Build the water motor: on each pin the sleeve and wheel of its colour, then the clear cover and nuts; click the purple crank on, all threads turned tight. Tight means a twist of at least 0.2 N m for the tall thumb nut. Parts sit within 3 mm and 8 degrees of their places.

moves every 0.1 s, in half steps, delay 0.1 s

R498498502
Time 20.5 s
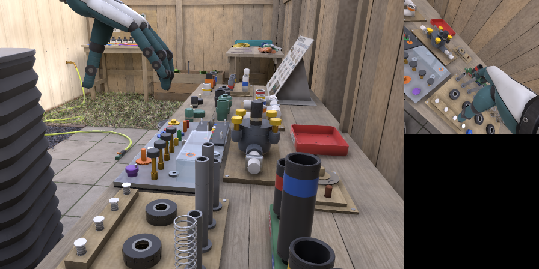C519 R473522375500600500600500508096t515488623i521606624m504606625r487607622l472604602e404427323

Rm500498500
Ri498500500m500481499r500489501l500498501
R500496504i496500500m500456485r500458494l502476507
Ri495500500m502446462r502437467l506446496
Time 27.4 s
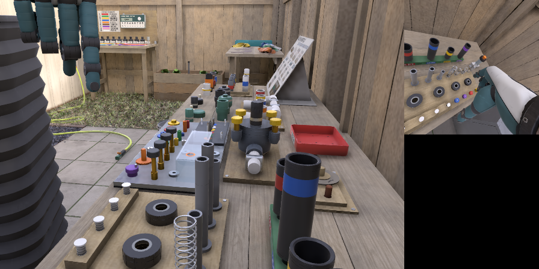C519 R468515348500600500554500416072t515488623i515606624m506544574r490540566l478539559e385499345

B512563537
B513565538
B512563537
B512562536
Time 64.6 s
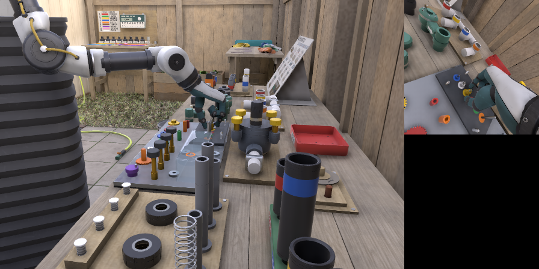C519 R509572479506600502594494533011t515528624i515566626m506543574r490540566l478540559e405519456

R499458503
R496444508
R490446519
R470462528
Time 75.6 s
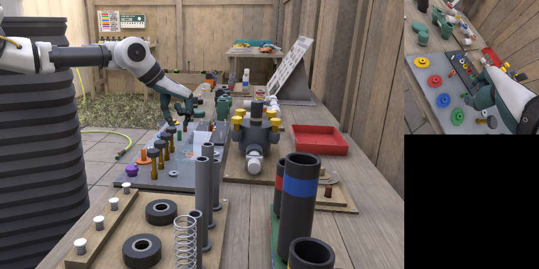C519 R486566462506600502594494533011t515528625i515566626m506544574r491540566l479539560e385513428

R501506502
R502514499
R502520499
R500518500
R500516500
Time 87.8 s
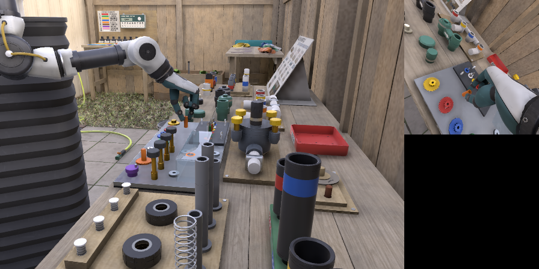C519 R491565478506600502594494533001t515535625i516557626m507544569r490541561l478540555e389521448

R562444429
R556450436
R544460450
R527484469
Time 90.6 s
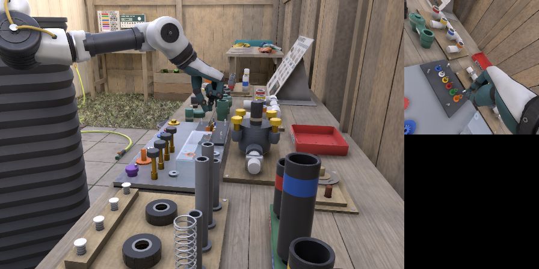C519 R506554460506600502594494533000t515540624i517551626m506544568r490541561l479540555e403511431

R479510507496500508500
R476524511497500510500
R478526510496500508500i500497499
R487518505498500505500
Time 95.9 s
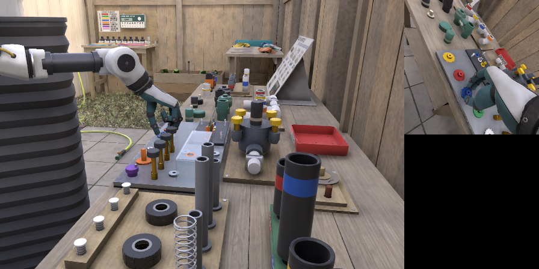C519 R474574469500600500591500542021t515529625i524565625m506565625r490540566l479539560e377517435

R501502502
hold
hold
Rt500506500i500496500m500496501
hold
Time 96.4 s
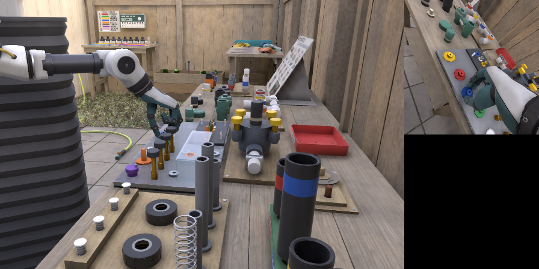C519 R475575469500600500591500542021t515529625i524565625m506565625r490540566l479539560e377517435

Rt500506500i500495500m500496500
Rt500501499i500495500m500499500
Rt500505498i500499499m500498499l500500499
Rt501508498i499498499m500498499r500500498l500500498
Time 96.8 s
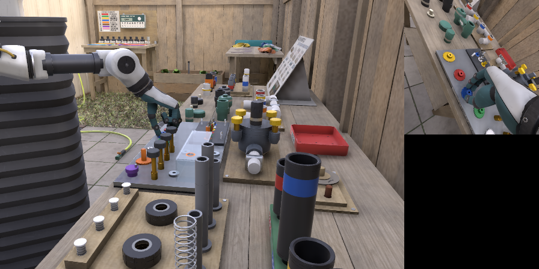C519 R475575469501600500591499542015t515531625i524561626m506561625r490540566l479539560e377517435

Rr500500497l501500497
Rr500500497
Rt501507498r500500497l501500497
hold
hold
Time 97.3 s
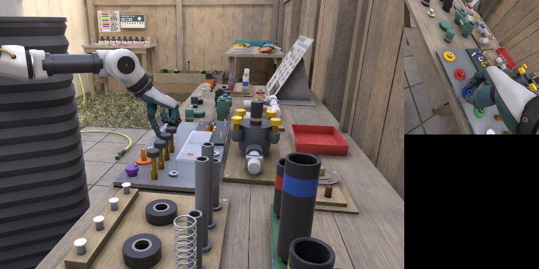C519 R474575469500600500591500542013t514533625i524563626m506560624r490540562l479539556e377517435

R501498502r500501498l500501499
R501494502
R504480505
R512466511
R534460524500498500500
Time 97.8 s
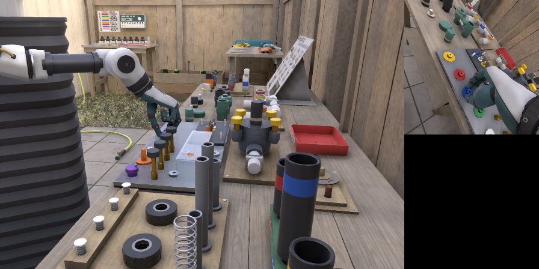C519 R475574469500600500591500542013t515533624i524563626m506560624r490541560l479540555e377517435

R560464538500494500500
R588468556500492500500
R605470569498492501500
R609474574498492501500
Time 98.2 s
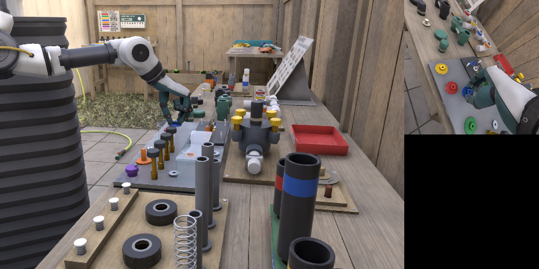C519 R485567475500600500589500545013t515533624i524563626m506560624r490541560l479540555e387519442

R603478569500492500500
R586484556500494500500
R569490545500494500500
R542504528
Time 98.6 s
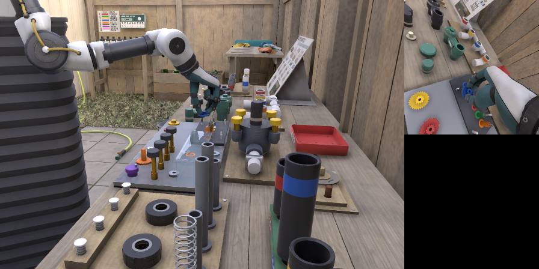C519 R505563488500600500587501550013t515533624i524564626m506560624r490541560l479540555e407519460

R521516516
R506514504
R499504503
hold
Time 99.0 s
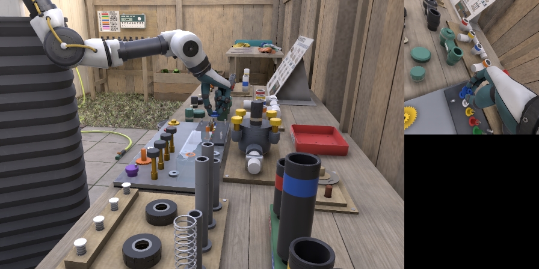C519 R511566492499600499586501551013t515533624i524564626m506560624r490541560l479540555e413517465

hold
hold
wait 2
R497500499
R496504499
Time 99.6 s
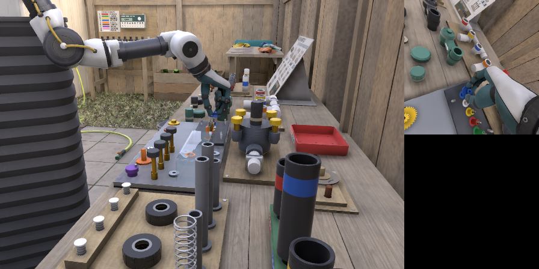C519 R511566492500600500586501551013t515533624i524564626m506560624r490541560l479540555e413517465

hold
hold
R498500501
R498502501
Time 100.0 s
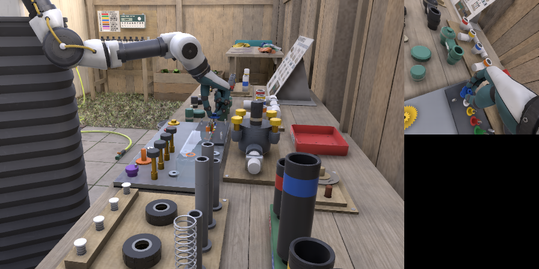C519 R511567492500600500586501551013t515533624i524564626m506560624r490541560l479540555e413517465

R498504501
R498506501
R496510501
R496512501
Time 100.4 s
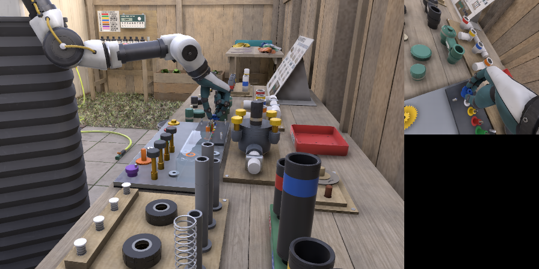C519 R511568492500600500586501551013t515533624i524564626m506560624r490541560l479540555e413517465

R498510501
R498504501
R498500501
hold
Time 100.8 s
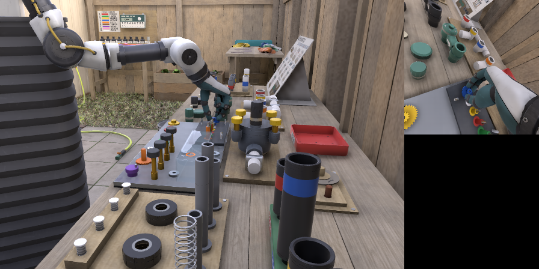C519 R511570492500600500586501551013t515534624i524564626m506560624r490541560l479540555e413517466

hold
Rr500501499
Rt501504499i500496499m500501500r500501500
Rt501499500i500499499m500503501r500500502l500500502
Rt500495500i500501499m500505501r500498504l500500503
Rt500495500i500502499r500498504l500500503
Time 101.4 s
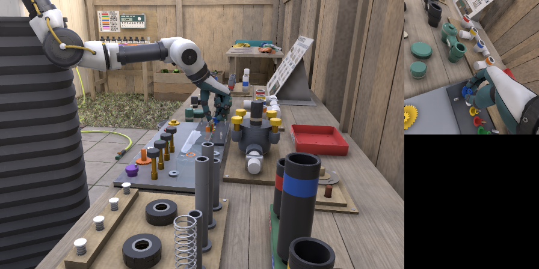C519 R511570492500600500586500551014t515533624i524564626m506561625r490541561l479540555e413518466

Rt500495501m500504501r500499503
Rt500496500m500504501l500500501
Rr500501501l500499501
R499494503r500501501
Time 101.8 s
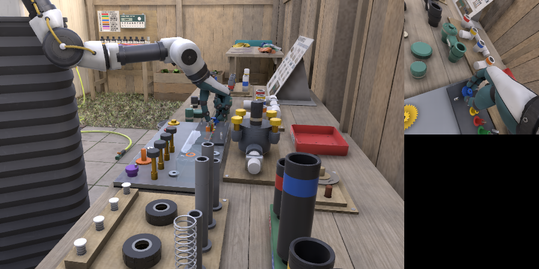C519 R511570492500600500586501551022t515528625i524565625m506565625r490539565l478540558e413518466

R498480501t500501500
R495466498500504500500t501503500m500499500
R479460484499518498500t501506499i499499500m500497499r500500498l501500499
R461468469500536500500t500501500m500499499r500500501l501500501
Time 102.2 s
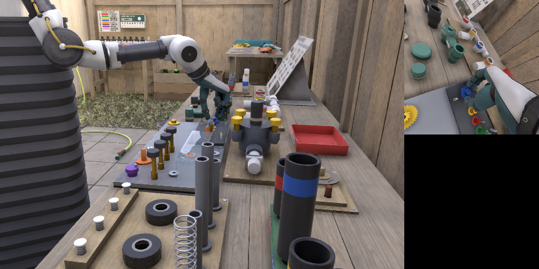C519 R511568491500600499586501550023t515528624i524566625m506567626r490540566l478539559e412518465

R444478450500556500500t500499500r500500501
R434486434500570500500m500501500l500500501
R428492424500578500500i501500500
R428498417499580498500
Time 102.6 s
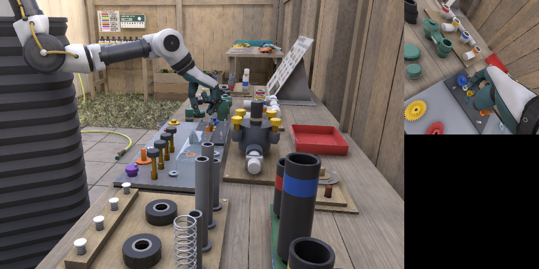C519 R501563482500600500598500519021t515529624i523565625m506565625r490540566l479539560e400522460

R428500417500582500500
R425498421498582501500
R421494426498582501500
R418492430498580501500
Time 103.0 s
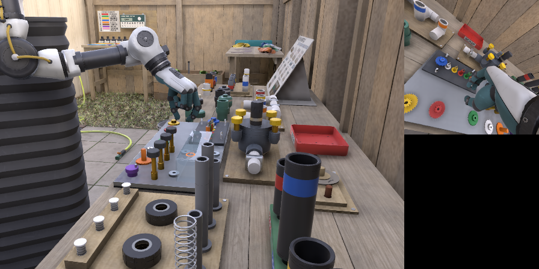C519 R487563466500600500594500465021t515529624i524565625m506566625r490540566l479539560e386523455

R425494427498580501500
R438498420498580501500
R458510417498574501500
R478522419499566503500
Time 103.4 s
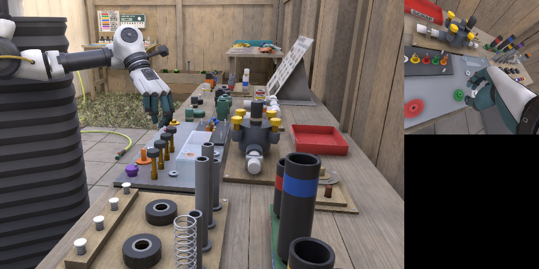C519 R473562452501600500563500422021t515529624i524565625m506566625r490540566l479539560e379522450

R492534437499548503500
R500538460501530502500
R500528483500514500500
hold
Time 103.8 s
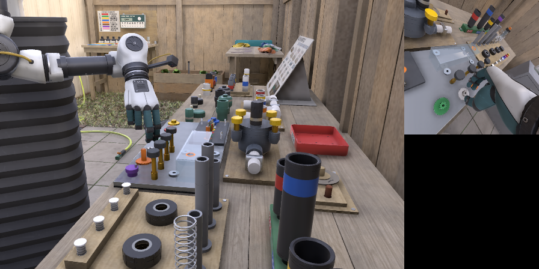C519 R470569439500600500532500405021t515529624i524565625m506566625r490540566l479539560e383520444

hold
hold
hold
R500498500
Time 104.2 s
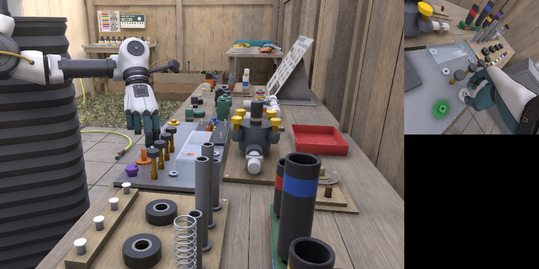C519 R470570438500600500530500405021t515529624i524565625m506566625r490540566l479539560e383521444

hold
hold
hold
R499504504
R498512505
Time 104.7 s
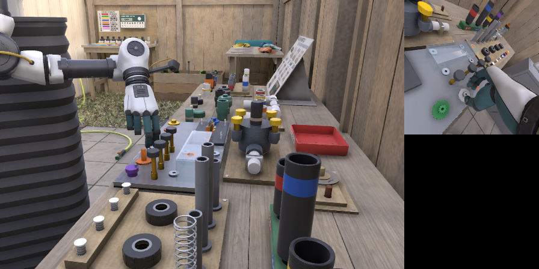C519 R470570438500600500530500405021t515529624i524565625m506566625r490540566l479539560e383520443

R498516505
R499512504
R501510502
R501508502
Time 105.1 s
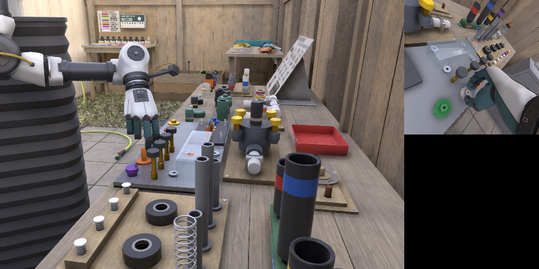C519 R469573438500600500530500405021t515529624i524565625m506566625r490540566l479539560e382521445

R501506502
hold
hold
Rt500504500i500496500m500496500
hold
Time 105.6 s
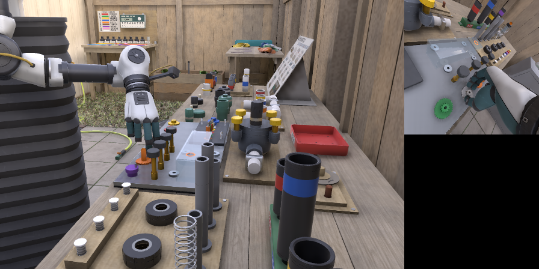C519 R469575438500600500530500405021t515529624i524565625m506565625r490540566l479539560e382521445

Rt500504500i500496500
Rt500499500i499500500m500501500
Rt500504499i499498500m500500499r500500499l500500499
Ri499498499r500500497l500500497
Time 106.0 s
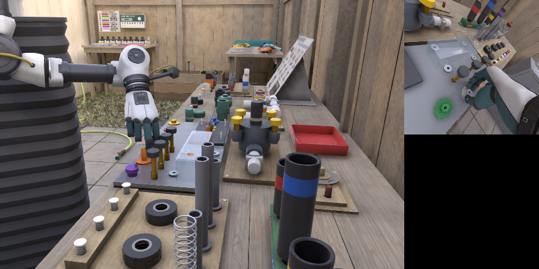C519 R469575438500600500530500405016t515531624i524562625m506562625r490540566l479539560e382521445

Rm500499500
Rr500500497l501500497
Rt501504499r500500497
Rl500501498
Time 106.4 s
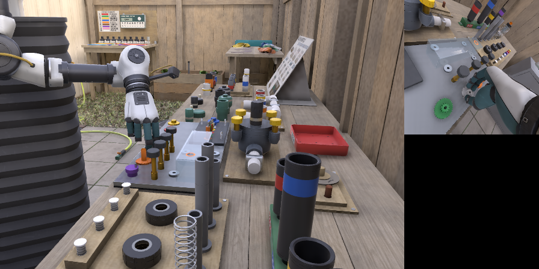C519 R469575438500600500530500405015t515531624i524562625m506562624r490540563l479539556e382521445

Rr500501498
hold
hold
R499494503
R499484504
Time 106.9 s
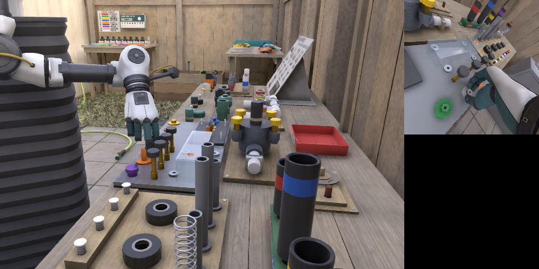C519 R469575438500600500530500405015t515532624i524563625m506562624r491541560l479540555e382521445

R498468507500498500500
R502456525500490500500
R506452553500478500500
R520456580500466500500
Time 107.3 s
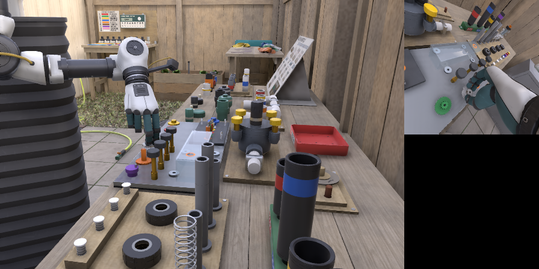C519 R469569441500600500534500406015t515532624i524563625m506562624r491541560l479540555e382521445

R544466595498456501500
R568478597498452501500
R588488592500450500500
R597492587500448500500
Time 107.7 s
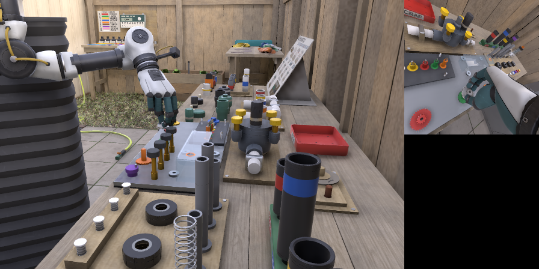C519 R479563459500600499560499420015t515532624i524563625m506562624r491541560l479540555e385524458

R599492588500448500500
R595492587502450499500
R586490582502454499500
R574490571502460499500
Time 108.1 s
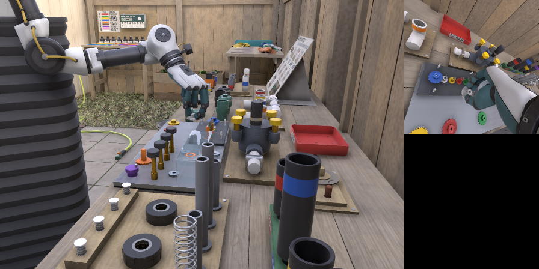C519 R498562475500600499583500445015t515532624i524563625m506562624r491541560l479540555e398523470

R561492557499466498500
R542502540501476497500
R523516522502486499500
R508518510
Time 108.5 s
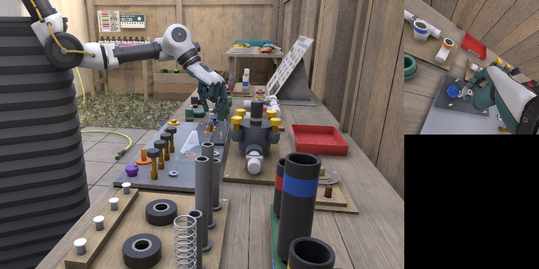C519 R510562485500600499593500463015t515532624i524563625m506562624r491541560l479540555e408519477

R501510502500498500500
hold
hold
hold
hold
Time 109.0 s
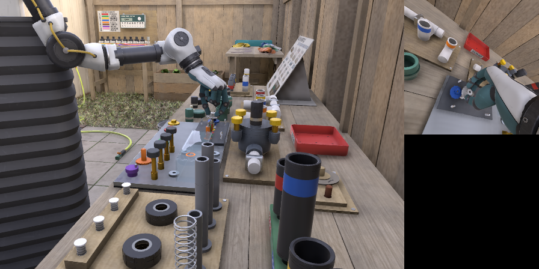C519 R510565486500600500594500465015t515532624i524563625m506562624r491541560l479540555e409519477

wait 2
R496500501
R497504503
R497506503
R499504503
R498504501
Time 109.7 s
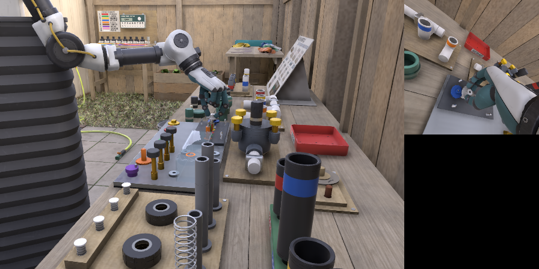C519 R510566486500600500594500465015t515532624i524563625m506562624r491541560l479540555e409519477

R498506501
R496510501
R496512501
R496510501
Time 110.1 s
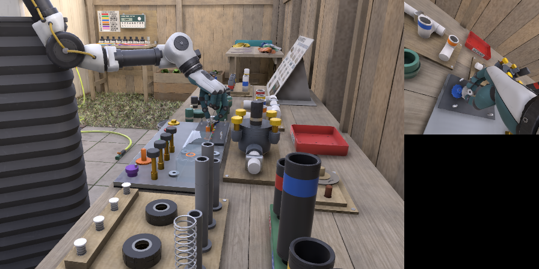C519 R510568486500600500594500465015t515532624i524563625m506562624r491541560l479540555e408519477

R498504501
hold
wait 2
Rt501502499i500498499m500501500r499500501l500500501
Rt500499500i500501500m500502501r499500502l500500502
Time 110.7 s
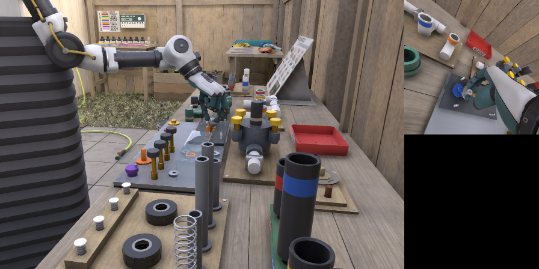C519 R510569486500600500594500465015t515532624i524563625m506562624r491541560l479540555e408519477

Rt500497500i500502500m500503501r500500502l500500503
Rt500496501m500503501r500500502l500500502
Rm500503501r500500502l500500502
R498492501r500500502
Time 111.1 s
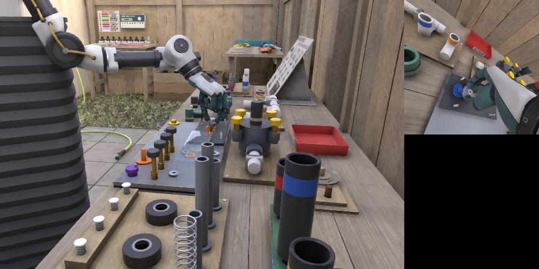C519 R510569486500600500594500465019t515530624i524565625m506564625r490541563l478540557e408519477

R496480501500498500500m500502500r500500502
R492468503500494500500
R482468509500482500500m500499500r500499501l501499501
R467474516500468500500t500501500m500499500r500499501
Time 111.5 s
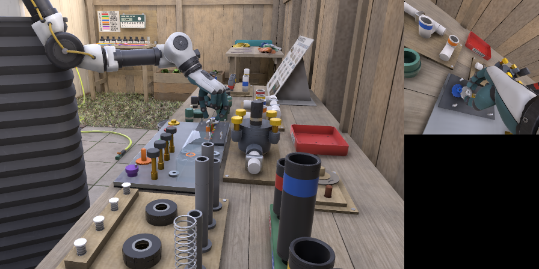C519 R510566486500600500594500466023t515528625i524565625m506566625r490541565l478540558e408519477

R449484523500450500500
R436490529500436500500
R427498532500426500500
R425502533502424499500
